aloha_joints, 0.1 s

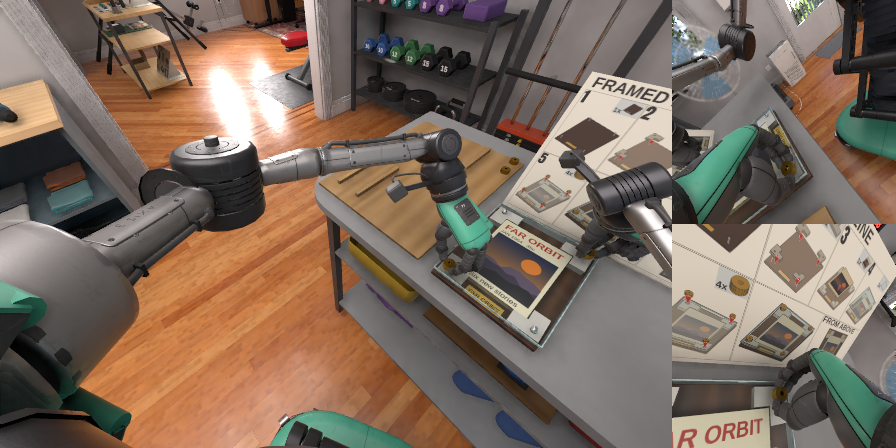R joints 43 32 -32 89 7 -100 79, 579 -317 843, 1 1 -100, 50 -86 0, 14, tips 14 32 124, 24 60 125, 6 61 124, -10 41 57, -22 42 51. L joints 80 12 -86 64 112 -74 -80, 473 -66 842, 0 -1 -100, 58 82 -1, 14, tips 14 -33 124, 24 -62 125, 6 -61 125, -10 -42 56, -22 -42 51. Torso joints 247. Base. Head 19 42. Camera 131 28 1296, 61 25 -75, 33 -94 -4
[1.399, 0.210, -1.501, 1.121, 1.957, -1.292, -1.403, 0.14, 0.014, -0.033, 0.124, 0.024, -0.062, 0.125, 0.006, -0.061, 0.125, -0.010, -0.042, 0.056, -0.022, -0.042, 0.051, 0.748, 0.566, -0.558, 1.559, 0.128, -1.737, 1.379, 0.14, 0.014, 0.032, 0.124, 0.024, 0.060, 0.125, 0.006, 0.061, 0.124, -0.010, 0.041, 0.057, -0.022, 0.042, 0.051, 0.247, 0.000, 0.000, 0.000, 0.340, 0.739]

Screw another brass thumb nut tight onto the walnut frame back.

[1.419, 0.025, -1.499, 0.843, 1.968, -1.551, -1.769, 0.01, 0.016, -0.045, 0.120, 0.022, -0.054, 0.123, 0.006, -0.055, 0.122, -0.010, -0.042, 0.057, -0.021, -0.042, 0.051, 0.840, 0.424, -0.547, 1.373, 0.010, -1.921, 1.604, 0.00, 0.017, 0.046, 0.119, 0.022, 0.052, 0.122, 0.006, 0.056, 0.122, -0.010, 0.042, 0.056, -0.021, 0.041, 0.052, 0.247, 0.000, 0.000, 0.000, 0.340, 0.737]
